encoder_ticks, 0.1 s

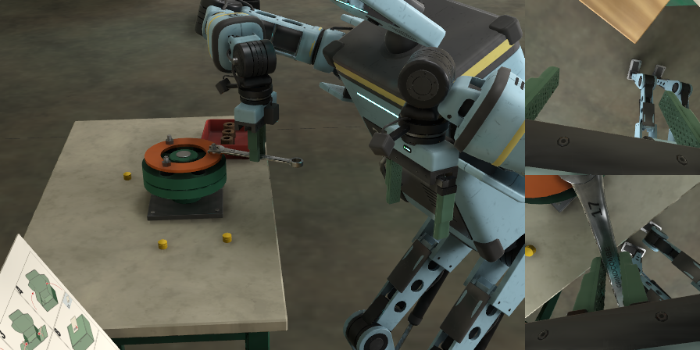R joints 138 41 -95 128 107 -89 135, 369 -149 130, -2 -3 -100, -76 -65 4, 17. L joints 154 78 -90 118 -66 115 -134, 359 391 251, 1 0 -100, 0 -100 0, 110. Torso joints 377. Base. Camera 992 1224 817, -38 -82 -44, -90 43 -2
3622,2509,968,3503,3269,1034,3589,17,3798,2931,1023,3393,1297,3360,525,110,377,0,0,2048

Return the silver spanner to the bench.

3621,2496,969,3481,3256,1051,3615,0,3794,2932,1020,3387,1291,3358,515,110,377,0,0,2048
